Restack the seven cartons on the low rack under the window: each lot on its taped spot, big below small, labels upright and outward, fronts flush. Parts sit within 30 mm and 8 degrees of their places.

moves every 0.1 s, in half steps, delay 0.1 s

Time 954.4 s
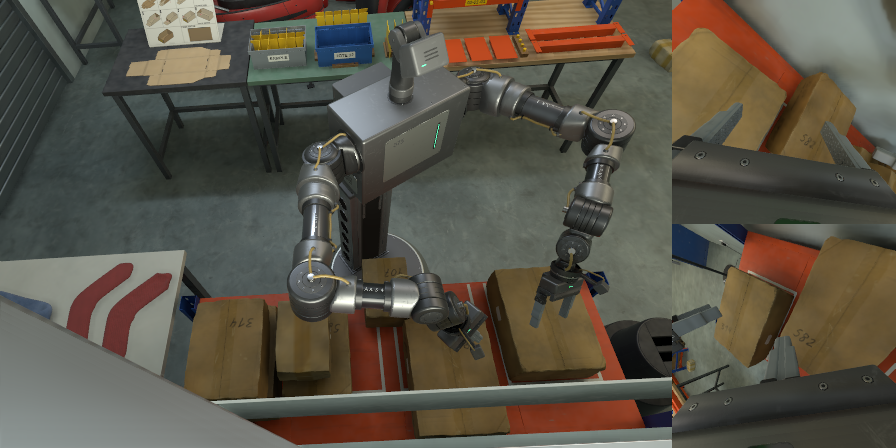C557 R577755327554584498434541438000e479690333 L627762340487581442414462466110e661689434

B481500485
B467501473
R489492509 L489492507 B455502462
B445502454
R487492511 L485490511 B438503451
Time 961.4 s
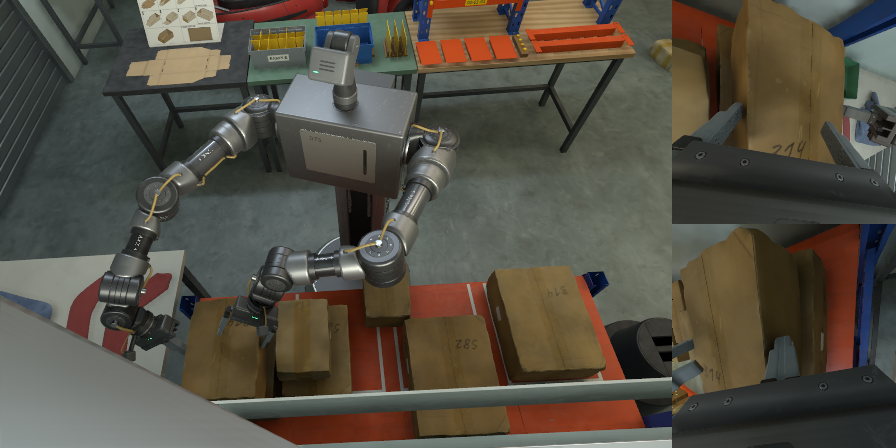C557 R383771325550583476414547480000e377698402 L423762331452579462412454515110e517694354

R526460502 L483456509
hold
hold
hold
hold
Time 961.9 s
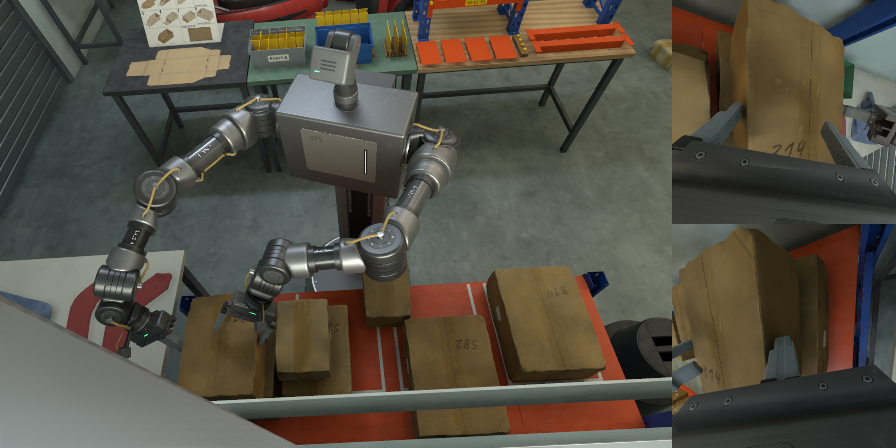C557 R383766325550583476414546480000e377694403 L423757331452579462412454515110e517689355

R526474502 L485470507
R526454502 L489452507
R528428504 L491424507
R531414509499498494500 L497410510499506510500
R543404514499502494500 L507400513499510510500
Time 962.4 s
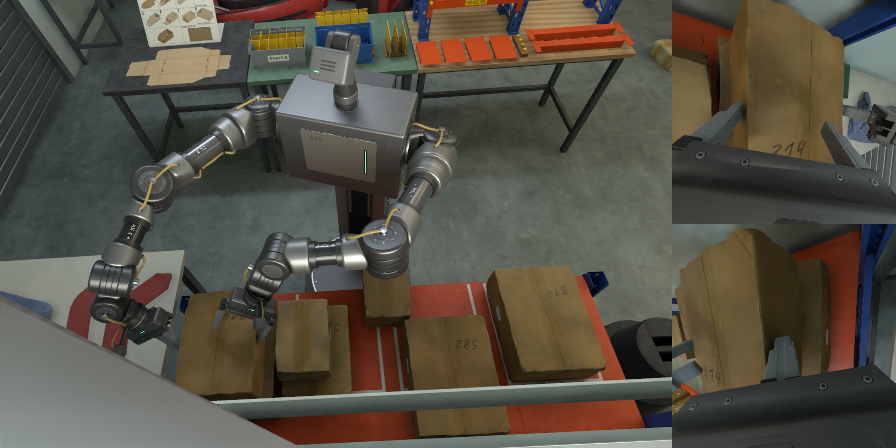C557 R384758325550583476414547481000e376690403 L424749331452579463413454515110e518685355

R554408521499504494500 L519406516499512510500
R564424523499504494500 L529424518497512510500
R568444526499506494500 L533444519497512510500
R566466526499506494500 L531464519499514510500
R562476523499504494500 L525476516499514508500
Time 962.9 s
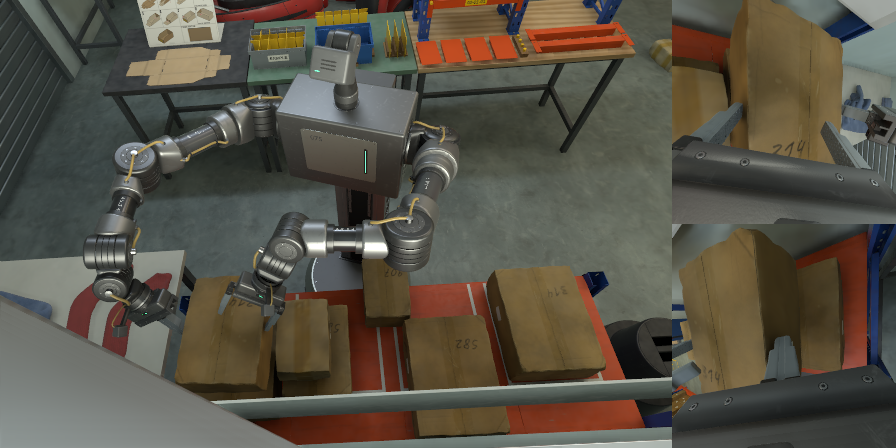C557 R393742330548583473412546486000e369680412 L433733334449579466414453521110e528674353

R555484519499504494500 L519484516499512508500
R555488519499504494500 L519486516499510510500e543496490
R566490526499506494500 L530488521499514510500e559498487
R585490535499508494500 L548488526499516510500e576504484
R603488545497512494500 L566488532499520510500
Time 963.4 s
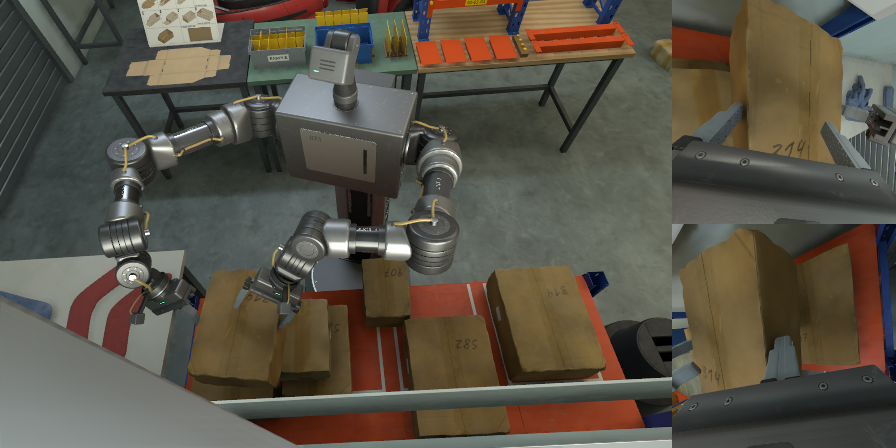C557 R405741337546583469412546494000e361683420 L445732336446579471416454528110e543672350

R614488550497514494500 L578488532499522510500
R614488550497514494500 L576488532499522510500
R605490545499512494500 L568488530499520508500
R585490535499508494500 L546490526501516508500
R562492523499504494500 L526490520501514510500
